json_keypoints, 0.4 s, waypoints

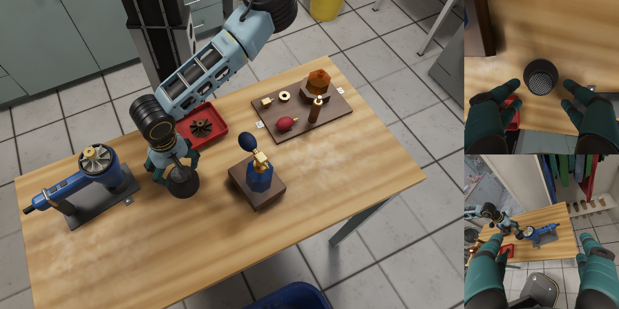R 415 -281 411, 58 56 -60, 44 -83 -34, 112, tips 19 -66 131, 19 66 131, -19 66 131, -19 -66 131. L 506 164 106, 0 0 -100, 62 -79 0, 64, tips 18 40 131, 19 -40 131, -19 -40 131, -19 40 131. Base. Camera 833 353 824, -46 -6 -89, -7 100 -4
{"right": {"points": [345.2, -347.3, 482.8, 385.4, -226.0, 433.8, 444.0, -335.1, 388.8], "thumb": [18.6, -65.8, 131.2], "index": [18.6, 65.7, 131.2], "middle": [-18.6, 65.7, 131.2], "ring": [-18.6, -65.7, 131.2]}, "left": {"points": [506.5, 163.5, 225.5, 532.3, 131.0, 105.4, 480.6, 196.8, 105.6], "thumb": [18.3, 39.9, 131.1], "index": [18.6, -39.9, 131.4], "middle": [-18.6, -40.0, 131.1], "ring": [-18.6, 40.2, 131.2]}, "base": [0.0, 0.0, 0.000]}

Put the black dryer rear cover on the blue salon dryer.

{"right": {"points": [345.2, -347.3, 482.8, 385.5, -226.0, 433.7, 444.1, -335.1, 388.9]}, "left": {"points": [505.5, 164.7, 176.2, 531.2, 131.7, 56.2, 479.8, 197.3, 56.1], "thumb": [18.3, 39.7, 131.1], "index": [18.6, -40.7, 130.6], "middle": [-18.6, -39.7, 131.1], "ring": [-18.6, 39.9, 131.2]}}
